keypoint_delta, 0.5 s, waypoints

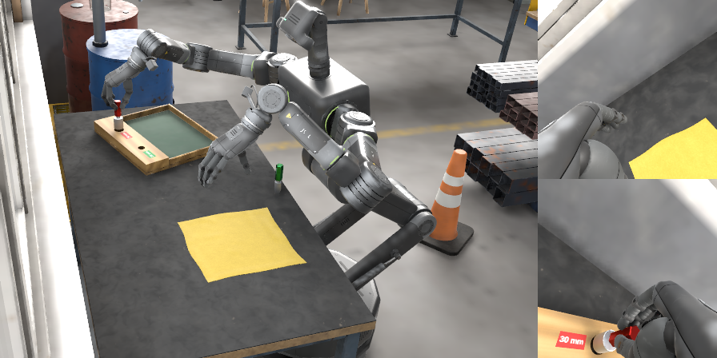R -402 947 1906, -4 100 0, -94 -4 -34, 8, tips 16 36 123, 21 56 124, 3 62 126, -12 55 122, -27 57 109. L -41 852 1382, 0 100 0, 90 0 43, 96, tips 15 12 123, 21 -106 124, 4 -106 125, -13 -107 122, -28 -104 102. Base. Camera 1074, 4 53 85, 100 -8 0

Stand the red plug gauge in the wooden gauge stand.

R501512500491500496506500502t499512496i499496499m501490496r500501500l500500500 L500500500500500500500500500
